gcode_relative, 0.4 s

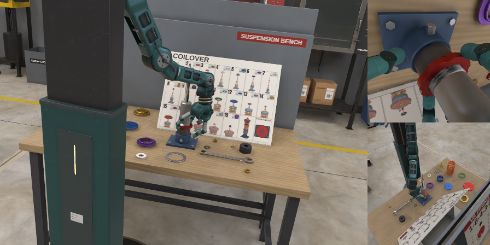R 423 -183 82, 14 48 -87, 25 83 50, 81, tips 0 -42 152, 46 26 153, -44 25 153. Base. Camera -982 -560 692, 89 26 -37, 31 -95 9

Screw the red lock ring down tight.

G91 G1 X-9.6 Y7.1 Z-0.4 A0.0 B0.0 C-27.8 S59.1
M100 (thumb) 0.0 7.0 -1.5
M100 (index) -8.9 -4.5 -1.6
M100 (middle) 8.7 -4.1 -2.6
